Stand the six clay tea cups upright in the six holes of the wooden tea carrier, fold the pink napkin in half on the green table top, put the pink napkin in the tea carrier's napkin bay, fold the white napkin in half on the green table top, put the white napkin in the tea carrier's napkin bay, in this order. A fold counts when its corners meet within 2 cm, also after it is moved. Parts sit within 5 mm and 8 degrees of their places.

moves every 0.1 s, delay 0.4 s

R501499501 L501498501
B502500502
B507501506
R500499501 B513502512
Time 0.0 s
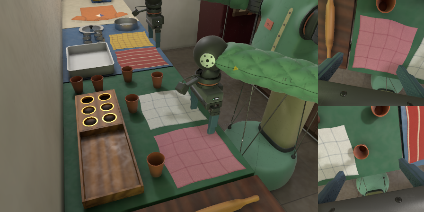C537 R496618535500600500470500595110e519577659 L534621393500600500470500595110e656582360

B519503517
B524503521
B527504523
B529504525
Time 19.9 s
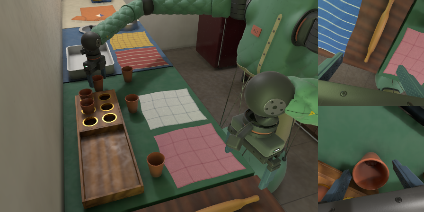C537 R424664516500600500547500588077e484597628 L554620347500600500455500589110e680583347

R501497502500500500492
R501492502
R501484500
R502471496e496488489
R505462490
R511463479
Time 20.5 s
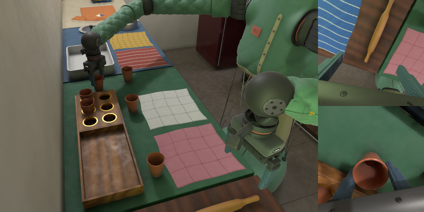C537 R424664516500600500547500588059e484597628 L554620347500600500455500589110e680583347

R517472468
R519484460
R519494458
R519501460
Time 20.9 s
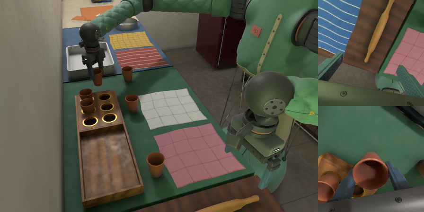C537 R425651512499600500547500588059e484592627 L554620347500600500455500589110e680583347

R518504463
R512508477
R506511492
R502508500
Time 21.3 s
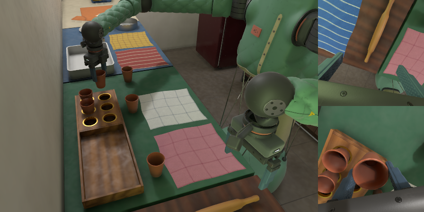C537 R434646495500600500547500588059e481590615 L554620347500600500455500589110e680583347

hold
hold
hold
hold
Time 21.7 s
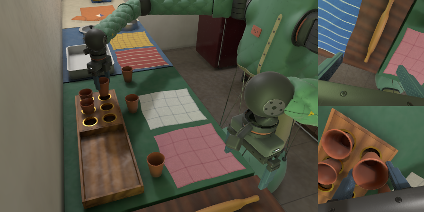C537 R438651487500600500547500588059e480592607 L554620347500600500455500589110e680583347

R501504501
R501510501
R500516501
R500518501500499500500e499508490
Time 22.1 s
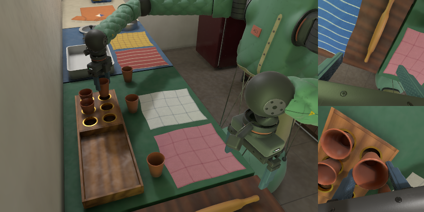C537 R438651486500600500547500588059e480592607 L555620347500600500455500589110e680583347

R501517501
R501513502500500500516
R500507502
hold
